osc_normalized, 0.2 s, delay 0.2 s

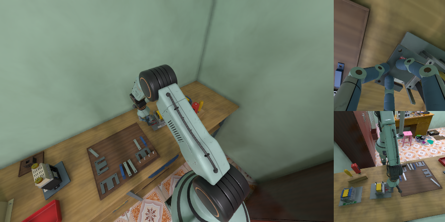R 570 -24 75, -1 -11 -99, -14 -98 11, 19, tips 0 -9 146, 19 11 147, -19 11 147. Base. Camera 34 164 768, 55 -39 -73, -58 -82 0

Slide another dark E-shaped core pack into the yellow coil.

[-0.003, -0.018, -0.005, 0.000, 0.000, 0.000, 0.93, 0.000, 0.000, 0.000, 0.000, 0.000, 0.000, 0.000, 0.000, 0.000, 0.000, 0.000, 0.000]
